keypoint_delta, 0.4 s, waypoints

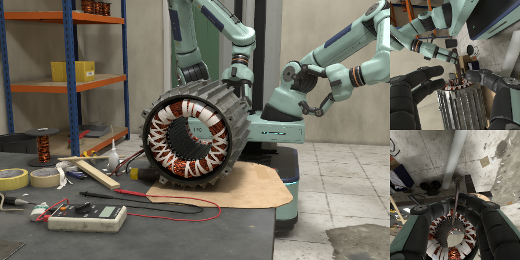R 127 249 1464, -17 89 -42, 90 -2 -43, 0, tips 0 -10 176, 15 11 177, -15 11 177. L 326 172 1360, -79 34 51, 27 94 -21, 42, tips 0 33 159, 15 -31 160, -15 -32 160. Camera 390, 0 21 98, 100 0 0

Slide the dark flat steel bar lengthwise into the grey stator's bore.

R446531420470487494472497502t500521489i500483492m500482492 L500500500498496501501504500t500500500i500501500m500500500
